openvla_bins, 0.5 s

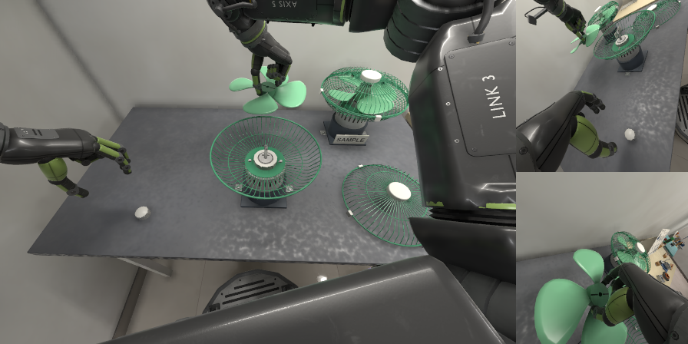R 26 -227 503, -4 64 77, 85 -38 36, 23, tips 15 22 124, 16 76 125, 6 45 63, -10 43 56, -22 42 51. L -311 14 375, 0 60 80, -67 59 -44, 67, tips 15 -6 124, 24 -87 125, 6 -88 125, -10 -40 66, -21 -39 60. Base. Camera 480, 0 -60 -80

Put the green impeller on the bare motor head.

125 196 64 121 92 83 23 128 128 128 128 128 128 128 128 128 128 128 128 128 128 128 128 128 128 128 128 128 177 128 128 128 128 128 128 128 128 128 128 128 128 128 128 128 128 128 128
